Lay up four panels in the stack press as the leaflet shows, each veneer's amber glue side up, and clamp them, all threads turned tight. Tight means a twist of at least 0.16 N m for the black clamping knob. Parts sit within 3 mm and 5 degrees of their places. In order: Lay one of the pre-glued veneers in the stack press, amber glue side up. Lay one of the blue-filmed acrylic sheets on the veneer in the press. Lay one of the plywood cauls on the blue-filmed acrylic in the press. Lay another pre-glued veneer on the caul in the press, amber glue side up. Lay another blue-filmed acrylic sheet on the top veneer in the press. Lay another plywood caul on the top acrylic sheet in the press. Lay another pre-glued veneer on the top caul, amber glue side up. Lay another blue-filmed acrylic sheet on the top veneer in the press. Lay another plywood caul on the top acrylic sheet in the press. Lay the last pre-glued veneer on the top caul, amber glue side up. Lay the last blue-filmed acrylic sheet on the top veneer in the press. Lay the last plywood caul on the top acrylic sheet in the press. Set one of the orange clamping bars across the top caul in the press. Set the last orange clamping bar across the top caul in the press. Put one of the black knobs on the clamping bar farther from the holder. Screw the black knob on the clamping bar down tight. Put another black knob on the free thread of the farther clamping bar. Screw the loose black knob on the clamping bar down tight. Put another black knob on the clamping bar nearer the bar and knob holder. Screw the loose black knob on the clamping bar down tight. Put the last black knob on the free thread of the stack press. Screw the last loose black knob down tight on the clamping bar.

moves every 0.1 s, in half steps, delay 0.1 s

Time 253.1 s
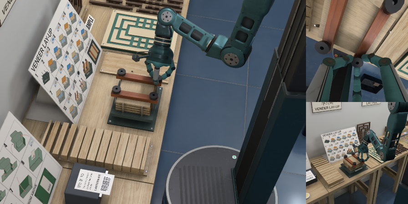C548 R530836584500600500522500598026t500480652i519511652m481511650e593788572

R502498500500562500500
R500500500500574500500
R500500500500584500500
R500498500500590500500
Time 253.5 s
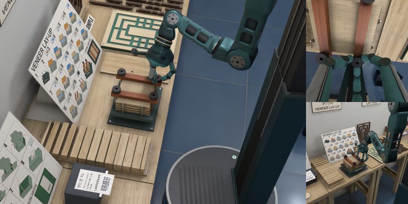C548 R530836584500600500558499581026t500480652i519511652m481511650e599788569

R500498502502588502500
R502500502502580502500
R502500502500570502500
R504500502500558500500i486491492
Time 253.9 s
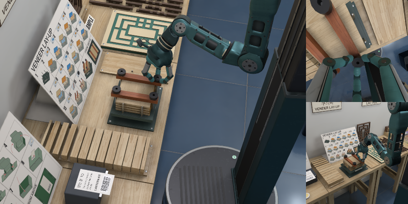C548 R529836584500600501594500533025t500481652i519511652m481511650e607788566

R502500498500536500500i488492493
Rt500508497i492494496m509494496
R502498496t500503499i497498499m504498499
R502498496t500499500i501500500m499500500
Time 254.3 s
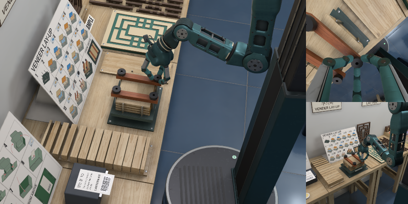C548 R529836585500600501600500507025t500481652i517510651m480512650e610787566

hold
Rt500499500i501500500m498501500
Rt500498500i501500500m498501500
Rt500497499i502501499m497502500
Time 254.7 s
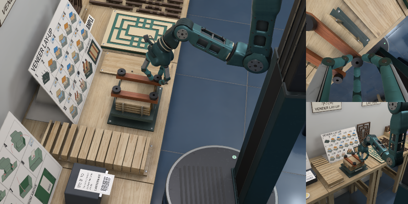C548 R530836584500600501600500506030t500478652i520512652m478513651e610787566

Rm499500500
Rm501499500
R500498500t500497500i502501500
R500490500t500497501i502501501m500500501
R498480500t500497501i502501501m499501501
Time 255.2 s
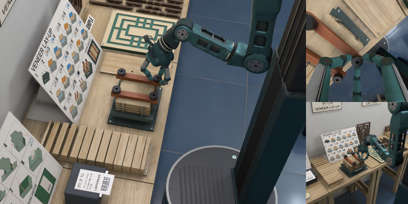C548 R530836584500600501600500506034t500475651i522513651m478513651e610787566

R488462502498502502500i502501501m498501501
R478450500496502502500
R462442495496498502500
R450442489498492502500
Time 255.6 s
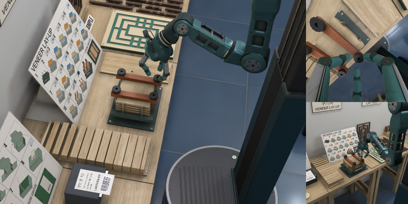C548 R528828584499600499600501505039t500472652i524514652m476514652e607788567

R444448483502486500500
R448456479502484496500
R462468481502486496500
R478478486502490498500
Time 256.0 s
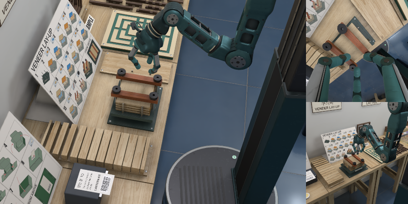C548 R517817580499600500599501514039t500472652i524514652m476514652e593788571

R492490494
R498496498
hold
hold
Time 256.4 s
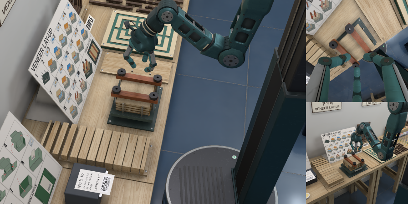C548 R514815579500600501598500518039t500472652i524514652m476514652e589788571

hold
R500504496502492498500t500497500i502501500m498501500
R504506490502482498500
R506508482502468496500
